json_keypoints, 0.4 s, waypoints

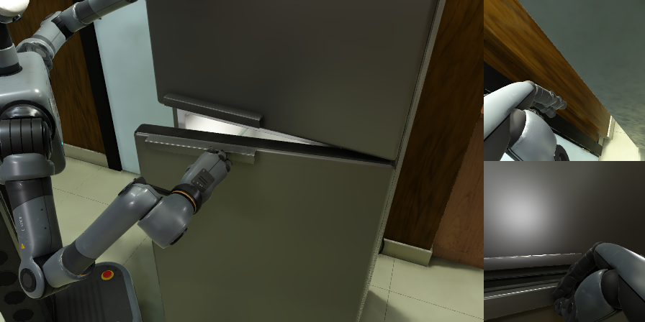R 434 -372 1048, 36 83 -42, 77 -1 64, 0, tips 16 42 122, 24 53 125, 6 51 124, -13 52 121. L 560 334 1094, 0 0 -100, -100 0 0, 96, tips 17 13 122, 29 -106 123, 6 -107 125, -18 -107 121. Camera 201 -1128 1600, 31 76 -58, 92 -38 0
{"right": {"points": [391.4, -471.5, 1099.1, 426.7, -371.7, 1041.8, 442.1, -371.8, 1054.6], "thumb": [16.2, 41.8, 122.1], "index": [24.1, 53.4, 124.5], "middle": [5.6, 51.0, 124.1], "ring": [-13.0, 51.8, 121.3]}, "left": {"points": [559.9, 334.0, 1214.4, 501.9, 334.1, 1094.4, 617.9, 334.1, 1094.4], "thumb": [16.8, 12.6, 122.0], "index": [29.1, -105.9, 123.5], "middle": [5.6, -106.9, 124.6], "ring": [-18.0, -107.0, 121.0]}}

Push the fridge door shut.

{"right": {"points": [419.7, -431.0, 1082.0, 454.6, -323.7, 1039.9, 468.1, -324.2, 1054.6], "thumb": [16.0, 42.3, 121.8], "index": [24.1, 52.8, 124.5], "middle": [5.6, 51.3, 124.2], "ring": [-13.0, 52.1, 121.3]}, "left": {"points": [559.9, 334.5, 1214.3, 501.8, 334.5, 1094.4, 617.8, 334.5, 1094.3]}}
